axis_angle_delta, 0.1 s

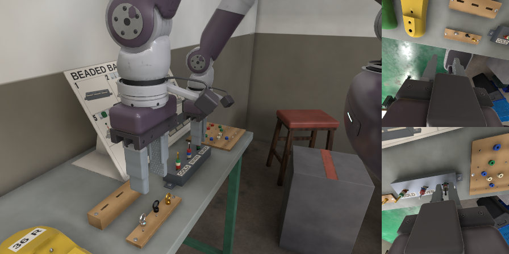R 490 -64 60, 0 0 -100, 0 -100 0, 18. L 416 269 159, 1 0 -100, 0 -100 0, 40. Base. Camera 206 540 389, 42 -82 -40, -89 -46 1

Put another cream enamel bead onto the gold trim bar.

right position: 0.0 0.0 0.5; rotation: 0.39 -0.92 -0.03 0.1; gripper: 2.6
left position: 0.0 0.0 0.0
base: 0.0 0.0 0.0
